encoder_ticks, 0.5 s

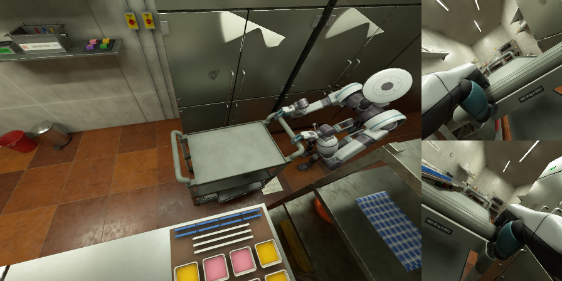R joints 74 15 -18 117 3 -85 23, 849 -138 964, 51 -1 -86, 86 0 51, 5, tips 20 44 150, 32 72 153, 7 66 154. L joints 74 14 -16 118 2 -85 22, 845 149 967, 52 1 -85, -85 -2 -52, 8, tips 22 -36 150, 29 -65 152, 6 -64 150. Torso joints 286. Base. Camera 1701 650 1941, -14 -55 -82, -98 21 3
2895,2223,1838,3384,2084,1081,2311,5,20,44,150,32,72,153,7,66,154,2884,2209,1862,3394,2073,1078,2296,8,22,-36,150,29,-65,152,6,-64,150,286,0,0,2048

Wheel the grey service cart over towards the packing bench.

2896,2224,1835,3388,2081,1076,2310,0,26,76,136,29,45,142,7,53,147,2890,2209,1861,3388,2079,1074,2291,0,26,-74,136,29,-42,141,6,-61,148,286,162,1,2046
